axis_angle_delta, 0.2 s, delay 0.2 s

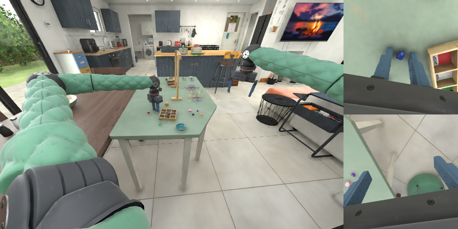R 908 160 190, 0 0 -100, 0 -100 0, 110. L 637 631 12, 0 0 -100, 4 -100 0, 28. Camera 130 63 468, 64 52 -56, 63 -78 0

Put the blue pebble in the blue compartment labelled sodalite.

right position: 0.0 0.0 0.0; rotation: 0.74 -0.67 0.03 0.1
left position: 0.0 0.0 0.0; gripper: 2.3
